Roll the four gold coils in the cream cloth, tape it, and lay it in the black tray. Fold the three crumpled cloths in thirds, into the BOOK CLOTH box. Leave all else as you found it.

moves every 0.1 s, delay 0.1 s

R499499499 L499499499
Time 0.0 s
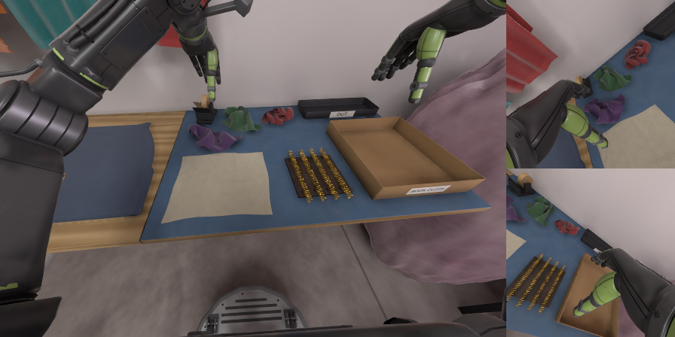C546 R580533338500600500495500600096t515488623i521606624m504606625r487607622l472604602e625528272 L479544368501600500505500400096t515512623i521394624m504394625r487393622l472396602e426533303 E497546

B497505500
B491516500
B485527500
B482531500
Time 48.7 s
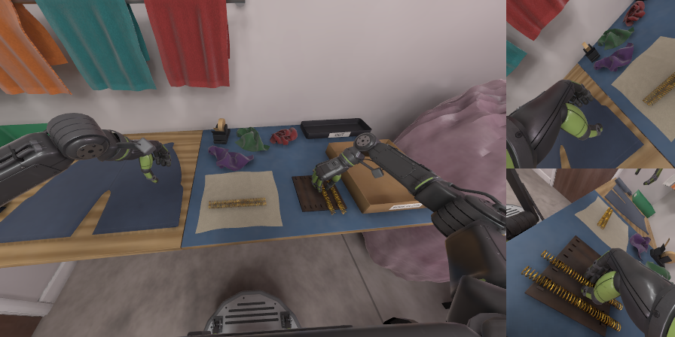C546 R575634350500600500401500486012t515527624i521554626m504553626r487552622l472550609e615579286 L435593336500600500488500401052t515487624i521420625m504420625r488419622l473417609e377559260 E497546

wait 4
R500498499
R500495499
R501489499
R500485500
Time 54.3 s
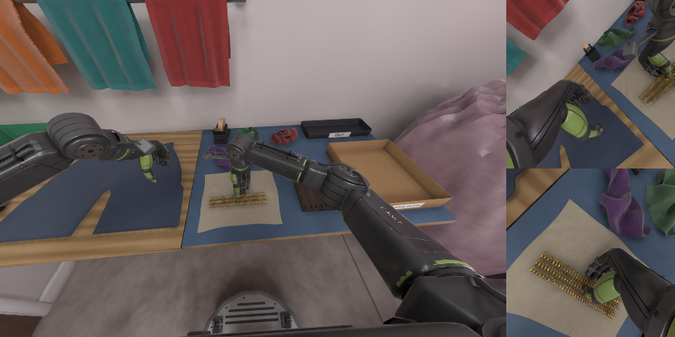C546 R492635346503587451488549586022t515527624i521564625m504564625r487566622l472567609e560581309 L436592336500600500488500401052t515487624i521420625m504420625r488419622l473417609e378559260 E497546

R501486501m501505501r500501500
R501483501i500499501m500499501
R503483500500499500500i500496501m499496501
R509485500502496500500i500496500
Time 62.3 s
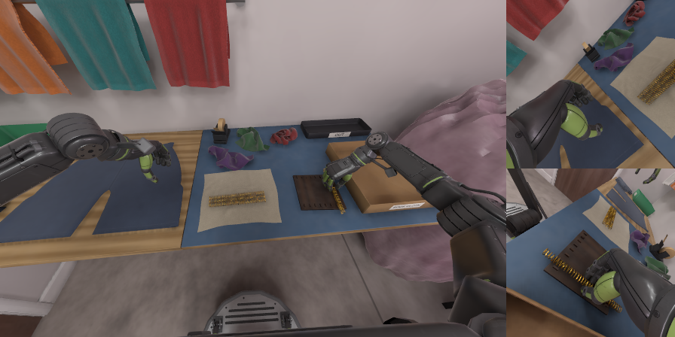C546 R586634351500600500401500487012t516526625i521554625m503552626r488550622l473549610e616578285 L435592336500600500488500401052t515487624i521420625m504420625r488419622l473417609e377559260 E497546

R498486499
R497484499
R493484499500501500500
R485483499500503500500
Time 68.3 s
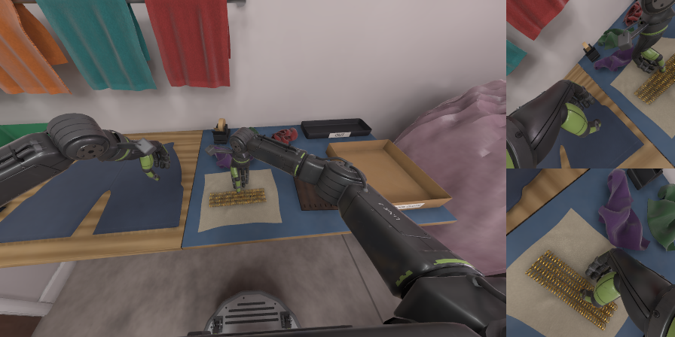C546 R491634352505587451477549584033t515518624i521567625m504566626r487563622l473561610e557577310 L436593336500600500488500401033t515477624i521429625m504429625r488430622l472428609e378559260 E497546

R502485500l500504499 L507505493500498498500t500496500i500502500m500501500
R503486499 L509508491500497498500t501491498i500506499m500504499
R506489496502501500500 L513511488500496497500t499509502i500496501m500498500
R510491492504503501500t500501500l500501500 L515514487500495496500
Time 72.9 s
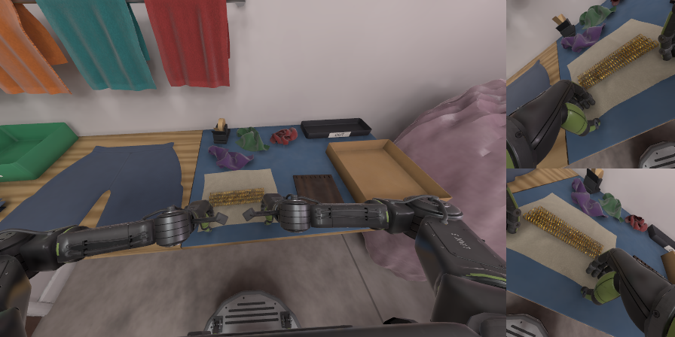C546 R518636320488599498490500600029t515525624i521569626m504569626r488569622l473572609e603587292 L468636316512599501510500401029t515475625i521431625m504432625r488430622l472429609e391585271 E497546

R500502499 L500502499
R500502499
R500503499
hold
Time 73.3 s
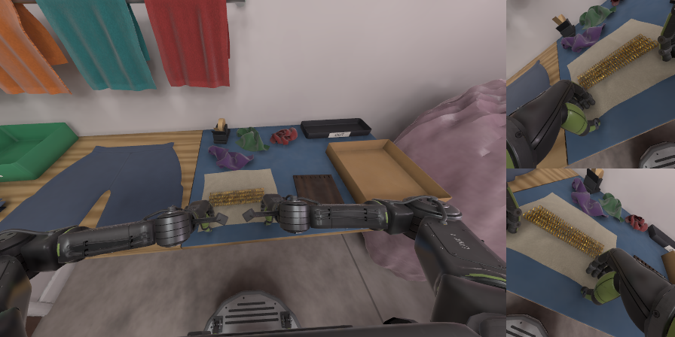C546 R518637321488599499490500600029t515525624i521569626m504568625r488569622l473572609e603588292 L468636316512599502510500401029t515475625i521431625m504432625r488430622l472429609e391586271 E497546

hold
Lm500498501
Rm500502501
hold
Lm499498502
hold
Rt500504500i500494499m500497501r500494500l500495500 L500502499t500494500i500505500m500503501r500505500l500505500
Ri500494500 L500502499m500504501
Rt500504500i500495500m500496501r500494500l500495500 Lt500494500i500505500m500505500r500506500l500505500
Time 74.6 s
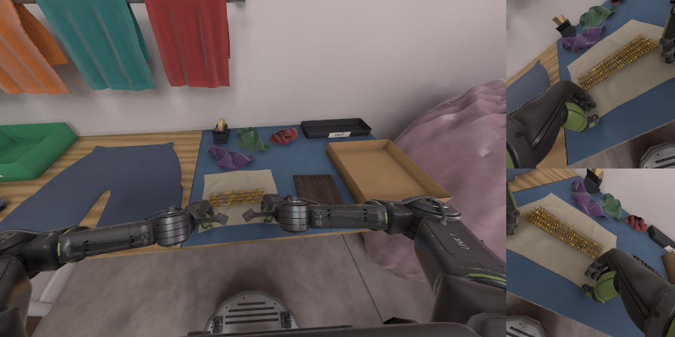C546 R518637321488599499490499600016t515531624i521561625m504563624r488560622l472563609e603588292 L468636316511599502510501401013t515467625i521439626m504438625r488440622l472437609e391586271 E497546

R501502498t500504500i500494500m500496500r500494499l500495500 Lt500495500i500506500m500504501r500506500l500505500
Rt500504500i500494500m500496500r500495500l500495500 Lt500495500i500506500m500504501r500506500l500505500
Rt500504500i500494500m500496501r500496500l500495500 Lt500494499i500506499m500504500r500506500l500505500
Rt500504500i500494499m500497501r500495500l500495500 Lt500493500i500507499m500504501r500506500l501505500
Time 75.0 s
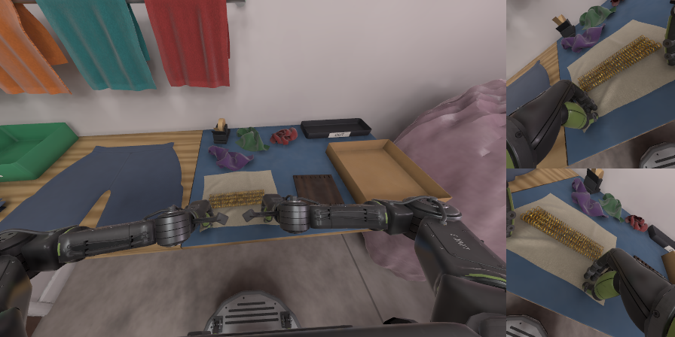C546 R518637321488599499490500600005t515535624i521554626m504558624r488553621l472557609e603588292 L468636316511599502510501401002t515462625i521446626m504444625r488447622l472443609e391586271 E497546

R500502498t500504500i500494498m500497501r500495500l500495500 Lt500494500m500504501l501505500
Rt500505500m500496501l500495500 L500502498t500494500i500505499m500504501l500505500
Rt500505500 Lt500494499m500505500
Rt500507500m500496501 Lm500505500l500502500
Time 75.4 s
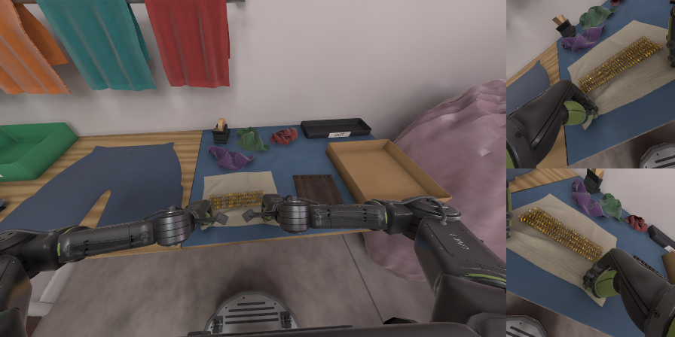C546 R518637321488599499490500600000t515538625i521549625m504553625r488547622l472551609e602588292 L468636316512599502510501401000t515458626i522449626m504449625r487453622l472449609e391586271 E497546

Rt500508499m500496500 Lt501487496i499506498m500501499
R501502498t500508499m500496500 Lt502478493i498510496m500503498
Rt501511496i499496499m500499499 L500502498t503473489i498513494m501504497
Rt502518493i499491497m500497498
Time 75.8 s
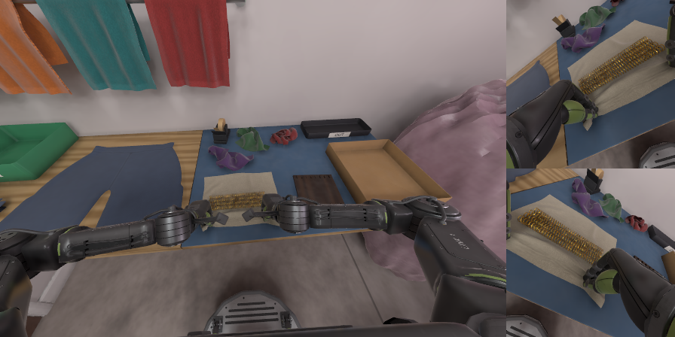C546 R518637321488599499490500599000t515540626i522550625m504549625r488547622l472549609e602588292 L469636316512599502510500401000t514457626i521450626m504450625r488453622l472451609e391586271 E497546

Rt502525490i498485494m500494497
Lt503479491i496514494m500505498
hold
R501502499
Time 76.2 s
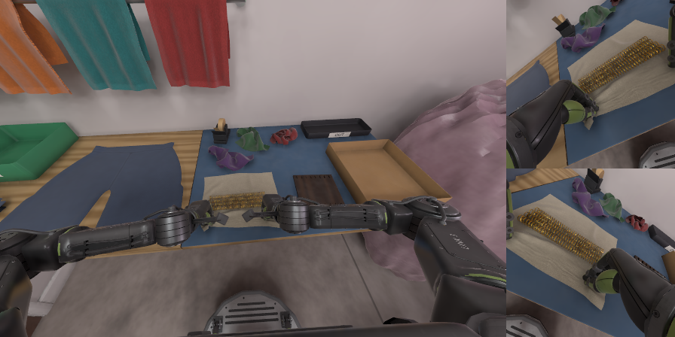C546 R518637321488599499490500600000t514545625i522551626m503547624r488547622l472549609e603588292 L469636316512599501510500401000t514452624i522448626m504451625r488453622l472451609e391586271 E497546

hold
L499502498
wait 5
R501503499
hold
R501502499
L500503499
hold
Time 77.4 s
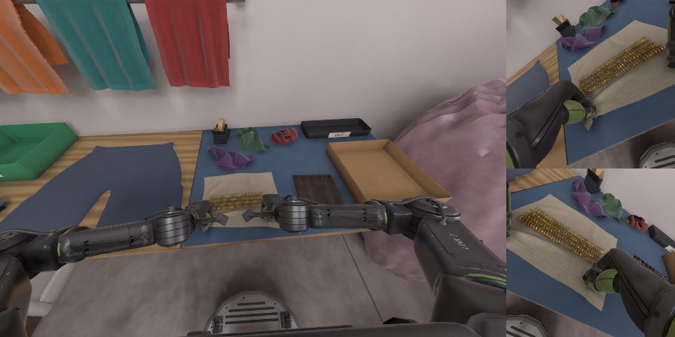C546 R517637321488599499490500600000t514545625i522551626m503547624r488546622l472549609e602588292 L469636316512599502510500401000t513453624i517446626m504451625r488453622l472451609e391586271 E497546

hold
R502498499500500499500i497486494 L499499498499501500500
R502494498500499498500t502515494i498491496m500500499r499504500l500503501 L499495498499502501500t504485494i503514495m500501499r500497500l499497500
R501493499501498498500t502498499i500504500m500510501r499514502l499512501 L499494499500502502500t503503499i503502498m500491500r499490500l498489501
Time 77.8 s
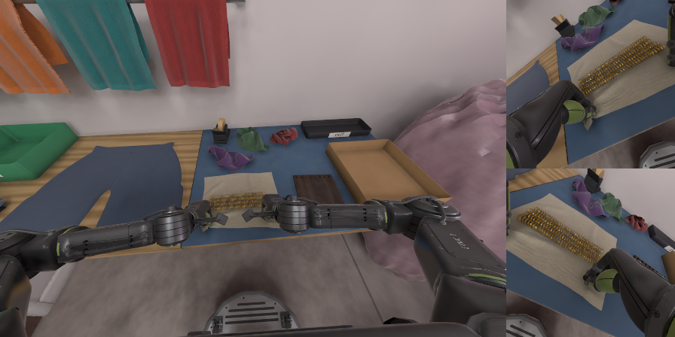C546 R518636320489599499490500599000t514545625i521552626m503547625r488547622l472549609e602588292 L468636316511599501509500400000t513453624i517446626m504451625r488453622l472451609e391585271 E497546

R500495499501498498500t501483500i501514500m500519502r500517501l499519501 L500495498500502502500t502521501i501488500m500484502r499481500l499483501
R501497498500498498500t502483500i500515500m500516501r500517500l501519499 L500497498500503502500t502522500i500484499m499481502r500481500l501482500
R501498498500498498500t500482500i499514500m501512500r501511499l501511499 L500498499500503502500t501519500m500487500
R501498499501498498500t500490500i499507499m501506499r500507499l501506499 L499498500500503502500r501494500l501493499
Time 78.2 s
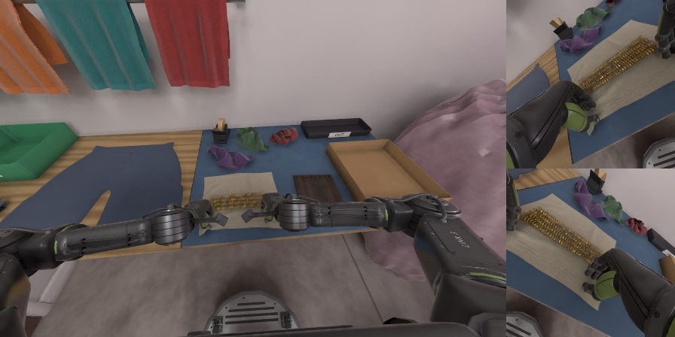C546 R518635320492600499487500599018t516531624i522565626m503565626r487565622l472569610e602587293 L468634315508600500505500400022t515471625i520435626m503433626r487433622l472433610e391584271 E497546

R501498499501497497500m501504500 L499498499500503502500m501498499
R501498499501497497500 L500498499501502502500i500499500
R500499499501497498500 L500498499501502503500
R500499498501497498500 L500499499500503503500
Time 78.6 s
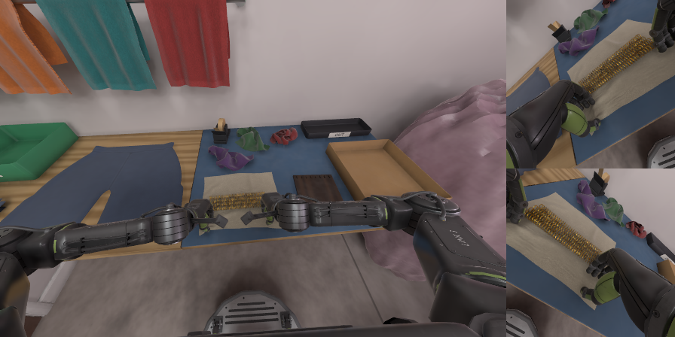C546 R519634320496600500483499599030t515524624i521570625m504570625r487570622l472573609e602586294 L468634315505600501502500400031t515476624i521430625m504430625r488430622l472428609e390584272 E497546

R501499498501497498500 L500499499500503502500
R501499499501497498500 L500499499501503503500
R501499499501497498500 L500499499501503503500
R500499499501498498500
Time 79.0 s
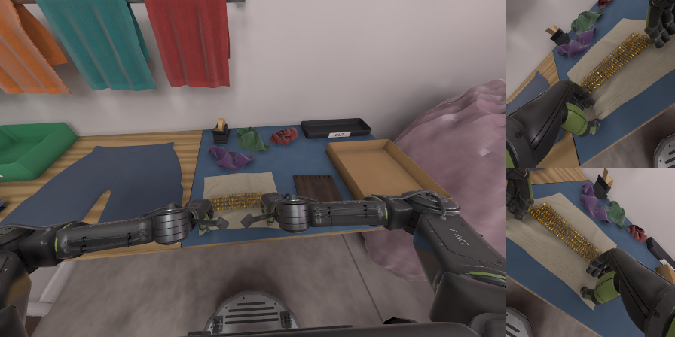C546 R519634320499600501478499598031t515524624i521570625m504570625r487570622l472573609e602585294 L467634315501600501497501400032t515477624i521430625m504430625r488430622l472428609e391583273 E497546

R500499499
hold
hold
R501501499500500501500 L501500501
R501503498 L501502503501500500500
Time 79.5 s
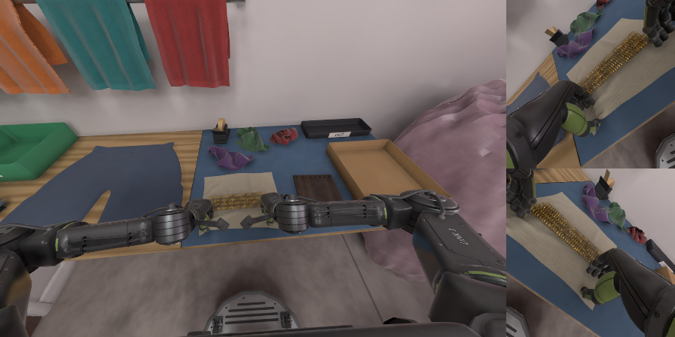C546 R519634320500600502477498597031t515524624i521570625m504570625r487570622l472573609e601585295 L467634315500600501496501400032t515477624i521430625m504430625r488430622l472428609e391583273 E497546

R501504497 L501504504
R500503497500499500500 L500504503
R500502498
hold
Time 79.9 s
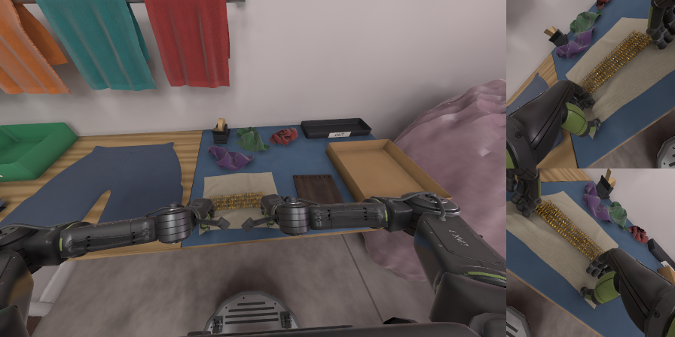C546 R519636319499600502476498597031t515524624i521570625m504570625r487570622l472573609e602586294 L467636317500600502496502400032t515477624i521430625m504430625r488430622l472428609e391584273 E497546

hold
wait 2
R500501499 L500501500
R500502499 L500502500
R500503499 L501503499
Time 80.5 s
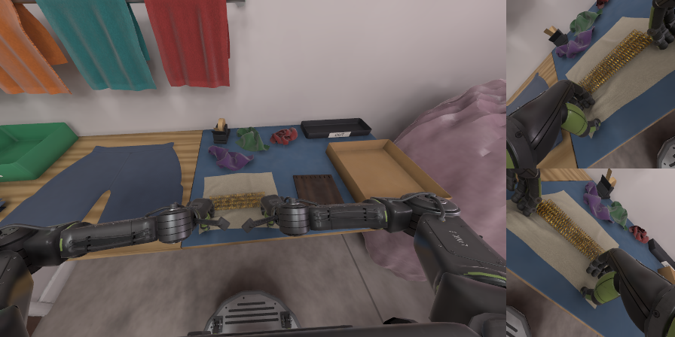C546 R519637319499600502476498597031t515524624i521570625m504570625r487570622l472573609e602586293 L467636317500600502496502400032t515477624i521430625m504430625r488430622l472428609e391584273 E497546

L501503499
hold
Rt500499500
L500502499t501500501
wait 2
R501502499t501499501
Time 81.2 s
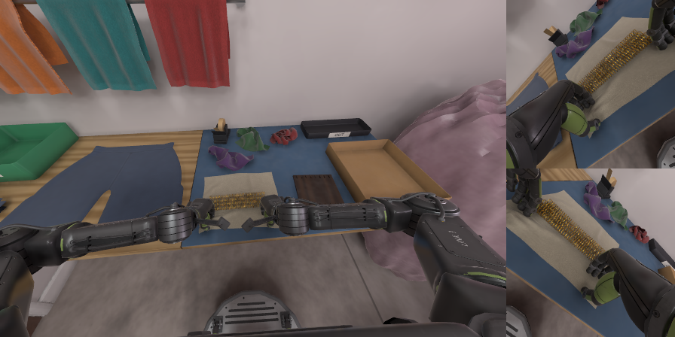C546 R519637319499600501476498597031t515524624i521570625m504570625r487570622l472573609e602587294 L467636317500600502496502400031t514476625i521430625m504430625r488430622l472428609e391584273 E497546

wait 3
R500502500t500498500 Lt502500500
R500502500497500500500 L500502500497500500500
R500502500494500499500 L500502500494500500500
hold
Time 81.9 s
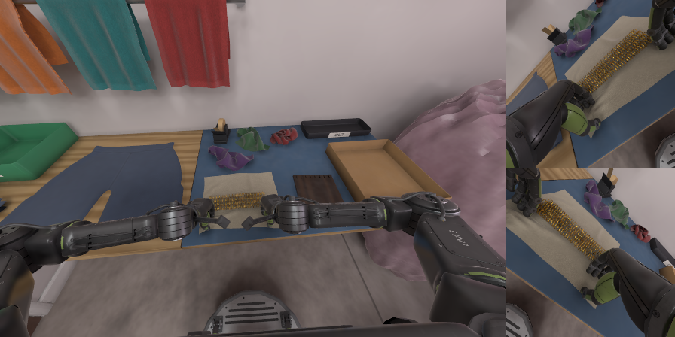C546 R519637319500600499476501597031t515523624i521570625m504570625r487570622l472573609e602586294 L467636318500600499496499400031t516476625i521431625m504430625r488430622l472428609e392584273 E497546

Lt499500500
Rt500501500 L500503498499500501500
R501503498i501501501
Li500499501
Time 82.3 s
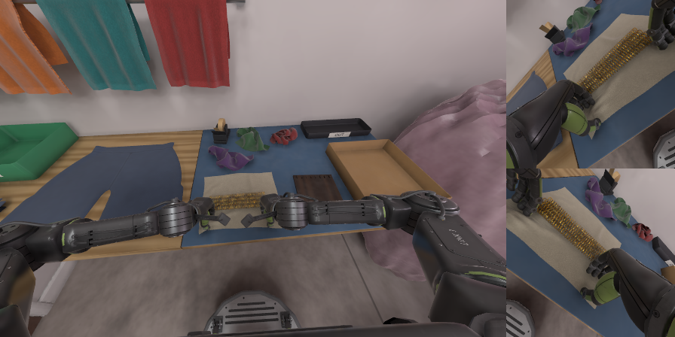C546 R519637320500600497476503597031t515523624i521569625m504569625r487570622l472573609e601586294 L467636318500600497496497400031t515476625i521431625m504430625r488430622l472428609e392584274 E497546

hold
Rm499501501 Li501498501
R500503499
Ri500502500
R500503498500500499500m500502501 L501503498500501500500
R501503498501500499500 L501503498502501500500i500497500
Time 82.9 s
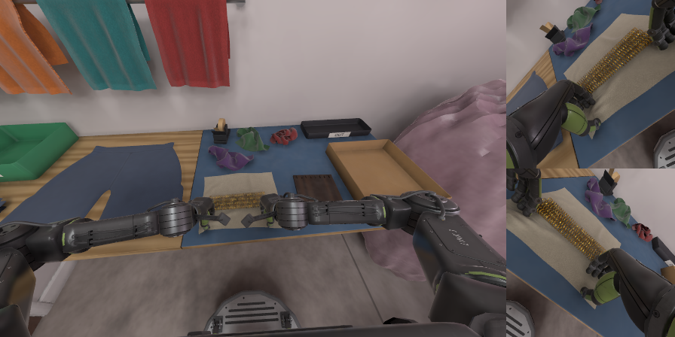C546 R519637320500600497476503597030t515524624i521569625m504569625r487570622l472573609e601586294 L467636318500600497496497400031t515476625i521431626m504430625r488430622l472428609e392584274 E497546

hold
L501503498
R501503499m500502501
L500503498
Ri500502501 Lt500501500i500497501
hold
Rm500503501
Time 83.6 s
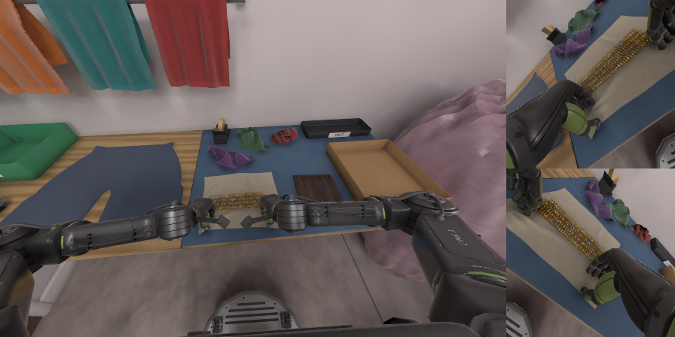C546 R519637320501600499476501597031t515524624i521570626m504570625r487570622l472573609e601586295 L467636318500600500496500400031t515476624i521430625m504430625r488430622l472428609e392584274 E497546

hold
Rt500505500i500495500m500496500r500495500l500495500 Lt500495500i500503501m500504501r500506500l500505500
Ri500494500m500495500 Li500504500m500504500
R501504499t500505500i500493500m500495500r500495500l500495500 Lt500495500i500505500m500505500r500506500l501505500
Rt500504500i500493500m500495500r500495500l500495500 L500504498t500495500i500507500m500506500r500506500l501506500
Rt500504500i500493500m500495500r500495500l500495500 Lt500495500i500506500r500506500
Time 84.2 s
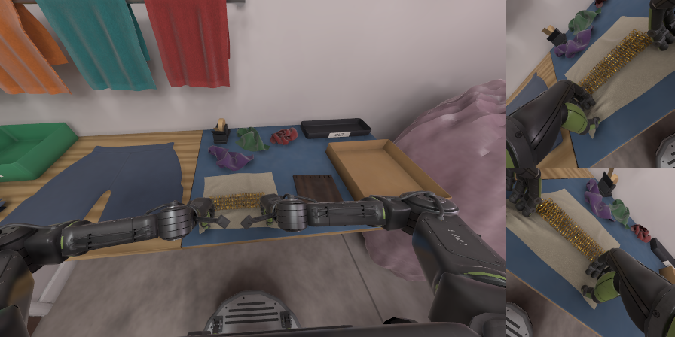C546 R519637320500600499476501597022t515528624i521566626m504566625r487565622l472568609e601586294 L467636318500600500496500400024t515472625i521433626m504434625r488436622l472433609e392584273 E497546

R501503497t500504500i500492499m500494500r500495500l500495500 Li500507500m500505500r500506500l500505500
Rt500504500i500492499m500494500r500495500l501495500 Lt500495500i500507500m500506500r500506499l500505500
Rt500504500i500493499m500494500r500495500l501495500 Lt500495500i500507500m500506500r500506499l500505500
R501503498t500504500i500494500m500495500r500495500l500495500 L500503497t500495500i500507500m500506500r500506500l500505500
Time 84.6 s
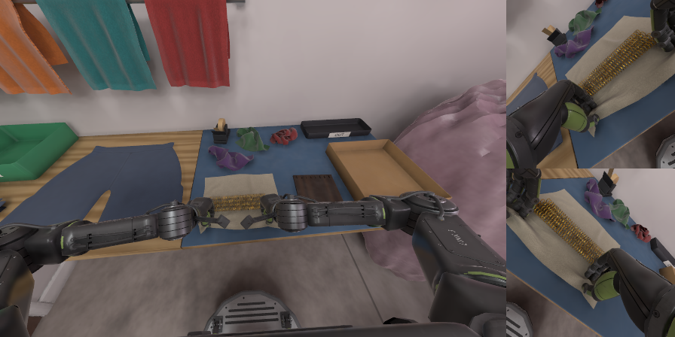C546 R519637320500600499476501597010t515533624i521558626m504559625r487559622l472562609e601586294 L467636318500600500496500400012t515467625i521440626m504440626r488443622l473439609e392584273 E497546

Rt500505500i500495500m500495500r500495500l500495500 Lt500495499i500508499m500506499l500505500
Rt500505500i500495500m500495500r500495500l500495500 Lt500495500i500508499m500506500r500505500l500505500
R501504498t500505500i500494499m500495500r500495500l500495500 Lt500494500i500503499m500506500r500505500l500506500
Rt500506500m500495500r500494500l500495500 Lm500505500l500505500
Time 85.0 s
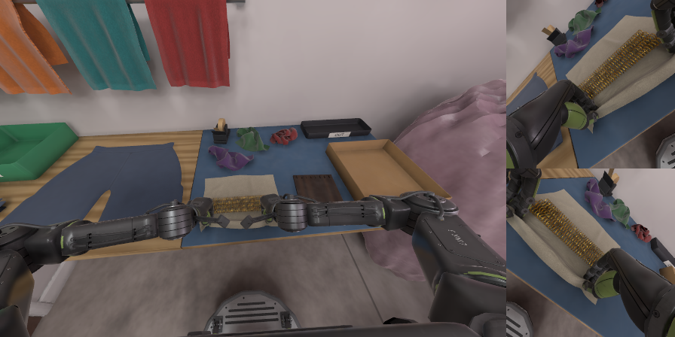C546 R519637320501600498476502597000t515537625i521552626m504552625r487553622l472555609e601586294 L467636318500600500496500400000t515462625i521447626m504448625r488449622l472446609e392584273 E497546

R501503498t500504499i500497499m500499499l500495500 Lt500493499m500504499
Rt501512496i499492497m500496498 Lt501490497i499508498
Rt502520493i498488495m501494497 Lt502483493i499512496m501504497
Rt502524491i498485494m501492497 Lt502477490i499515494m501506496
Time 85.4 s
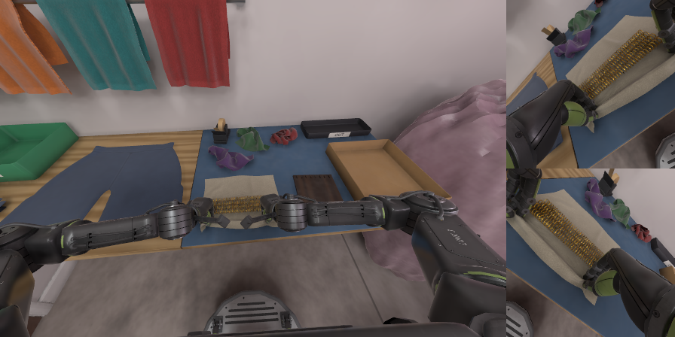C546 R519637319501600498476502597000t515538625i522551626m504551626r487547622l472549609e601586294 L467636318500600500495500400000t515460626i521447626m504450626r488453622l472451609e392584274 E497546

Lt502476490i499515494m501507496
Lm500507497
L501503498
hold
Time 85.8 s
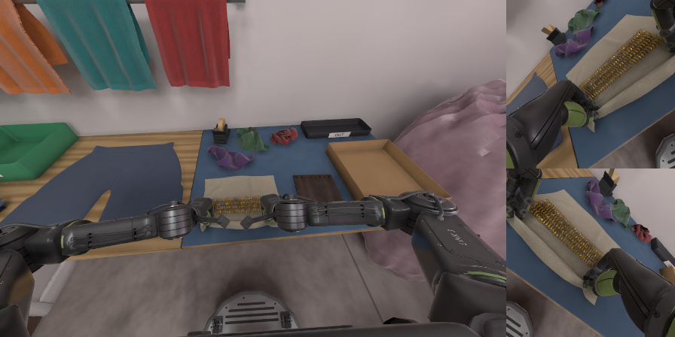C546 R519637319501600498476502597000t515539625i521551626m504550626r487547622l472549609e601586295 L467636318500600499496499400000t516460625i524449626m504451626r488453622l472451609e392584274 E497546

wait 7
R502504499
hold
R502503499
hold
hold
R501502499 L501503498499500500500
R501501500499501500500 L501502498498500500500
R502499502497501500500 L500499499497500500500
R502496503496500500500 L500497500496500499500
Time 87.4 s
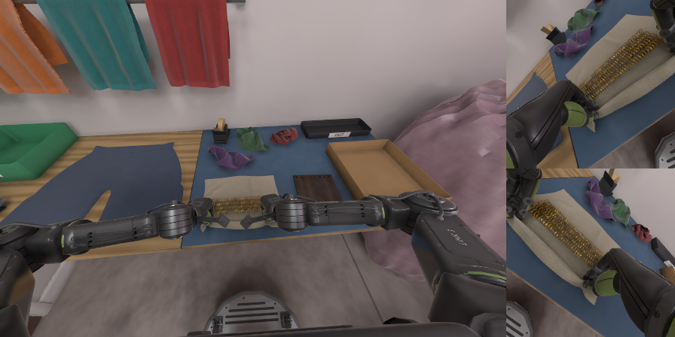C546 R519637319501600498476502597000t515539625i521551626m504550626r487547622l472549609e601586295 L467636318500600498496498400000t516460625i524449626m504451625r488453622l472451609e392584274 E497546

R501493504495500499500 L500494502494500499500
R500491505493500499500 L500492502493500500500
R500492505492500499500 L500492503493500500500
R500493506492500500500 L499493504492500499500
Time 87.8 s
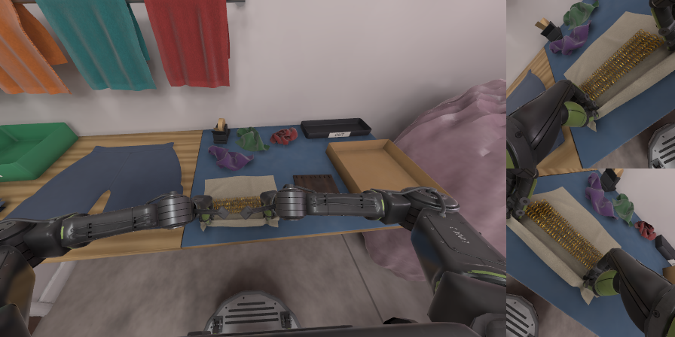C546 R519635321501599489477511597000t515539625i521551626m504549626r487547622l472549609e601584296 L467634318501599490496490401000t516460625i524449626m504451625r488453622l472451609e392582275 E497546

R500494507492500500500 L499493504492500499500
R500495506492500499500 L499494504492500499500
R500496506493500499500 L499496505492500499500
R500496506493500499500 L499496506492500499500
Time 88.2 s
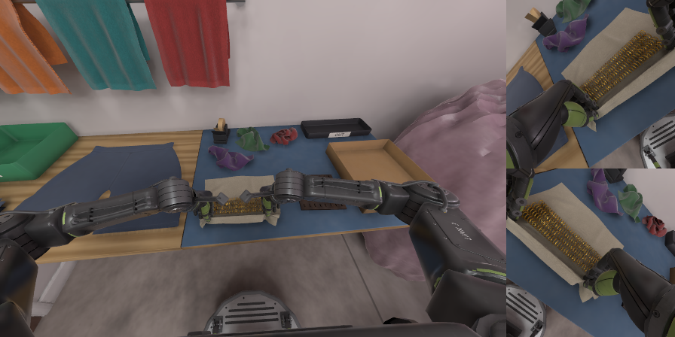C546 R519632323502597477477523595000t515540625i521551626m504549626r487547622l472549609e599581298 L467632319502598478495478403000t516460625i524449626m504451625r488453622l472451609e393579278 E497546

R500497506492500499500 L499497506492500500500
R500498507492500499500 L499497506492500500500
R500499507492500499500e494493506 L499498506492500499500
R500499507492500499500e494495505 L499499506492500499500
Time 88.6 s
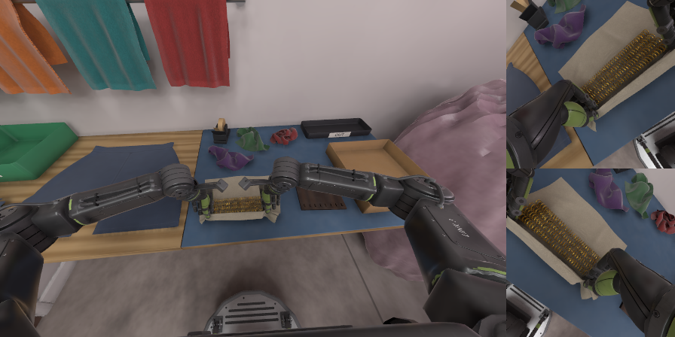C546 R519631326503594466478534591000t515540625i521551626m504549626r487547622l472549609e597580300 L467631322503594466495466406000t516460625i524448626m504451625r488453622l472451609e395578280 E497546

R501499507492500499500e492497505 L499500506492500499500
R500500507492500499500 L499500507492500499500
R500500507493500499500 L499499507492500500500
R500500507493500499500 L499499507493500500500
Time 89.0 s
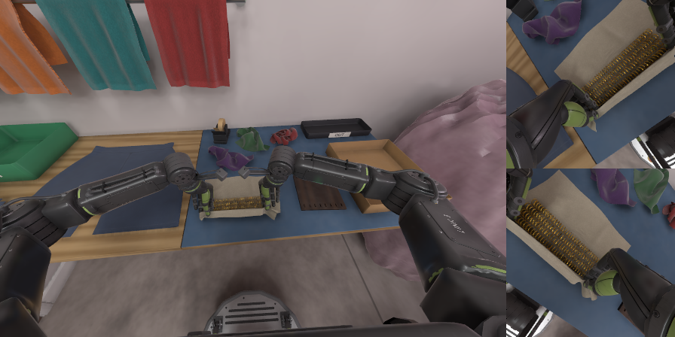C546 R519631329504589454478545586000t515540625i521551626m504549626r487547622l472549609e593578302 L466631324505589454495455411000t516460625i524448626m504451626r488453622l472451609e397578283 E497546

R500500507492500500500 L499500507492500499500
R500501507492500500500 L499501507492500499500
R500501507493500499500 L499501507493500499500
R500501507493500499500 L499501506493500499500
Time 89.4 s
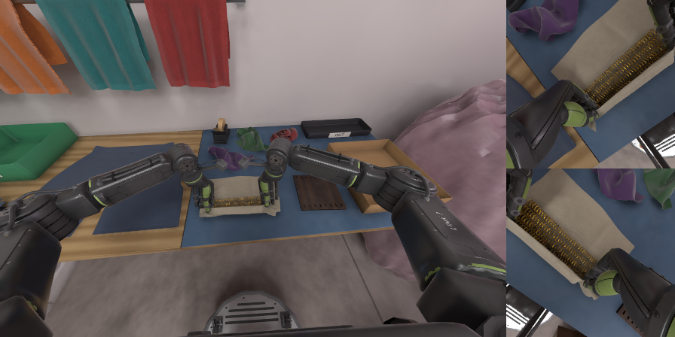C546 R518632332505583444478555580000t514540625i521551626m504549626r487547622l472549609e589578304 L466631327505583444494444417000t516460625i524448626m504451626r488453622l472451609e401578286 E497546

R500501506494500499500 L499501505494500500500
R500500504496500500500 L500500504496500500500
R500500502498500500500t503522491 L500500502497500500500
R501500501499500500500 L500500501
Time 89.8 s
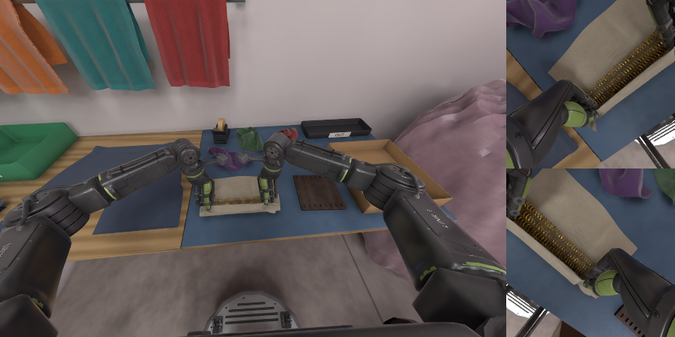C547 R518632334506577437479563575000t514540625i521551626m504549626r487547622l472549609e585578305 L466632329506577437493437423000t516460625i524448626m504451626r488453622l472451609e404578289 E497546

Le501497502
hold
hold
hold
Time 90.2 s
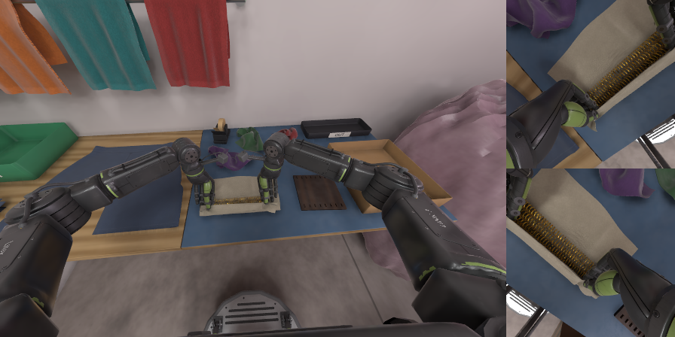C546 R518632335506577436479564574000t514540625i521551626m504549626r487547622l472549609e585578306 L466632330506576436494436423000t516460625i524448626m504451626r488453622l472451609e405577290 E497546

R501499500499500500500 L500499500
R501499501 L500499501499500500500
R500499503499499499500 L500499503498500499500
R499500504498499499500 L500499505498499499500
